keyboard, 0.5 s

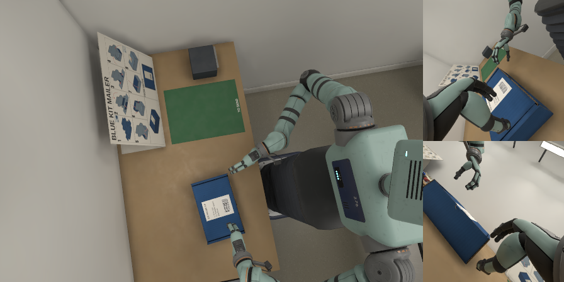R 122 1140 67, -61 71 -35, -62 -70 -35, 50, tips 13 8 105, 18 70 105, 3 71 105. L 100 1067 -180, -13 99 5, 28 9 -96, 50, tips 13 -8 105, 18 -71 105, 4 -70 105. Base. Camera 1209, 2 99 16, 100 -2 0

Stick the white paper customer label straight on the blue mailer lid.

R> a21 r13 w56 q8 j1 L> d11 r38 s90 i4 e1 j1
